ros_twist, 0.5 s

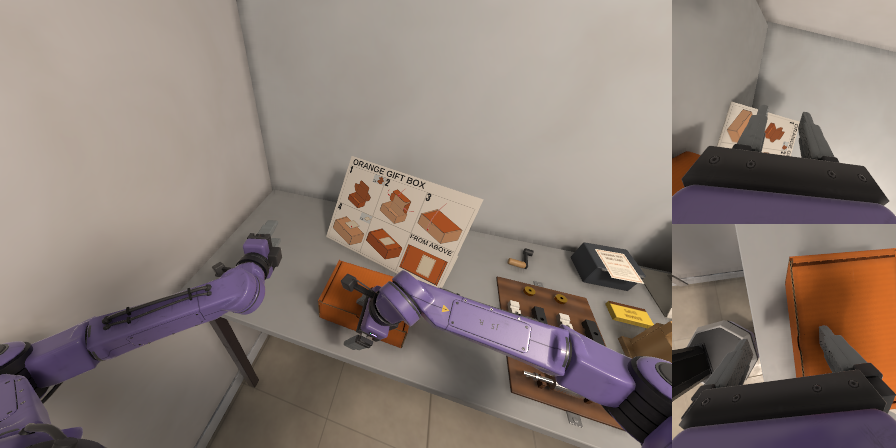R 453 43 91, 17 39 -90, 98 -10 14, 94. L 585 296 205, 98 12 -18, 17 6 98, 44. Base. Camera 132 20 683, 73 17 -66, 23 -97 0

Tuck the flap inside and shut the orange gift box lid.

right_twist: {linear: {x: 0.014, y: -0.006, z: 0.077}, angular: {x: 0.02, y: 0.00, z: -0.08}}
right_gripper: {position: 0.081}
left_twist: {linear: {x: 0.000, y: 0.000, z: 0.000}, angular: {x: 0.00, y: 0.00, z: 0.00}}
left_gripper: {position: 0.044}
cmd_vel: {linear: {x: 0.000, y: 0.000}, angular: {z: 0.000}}
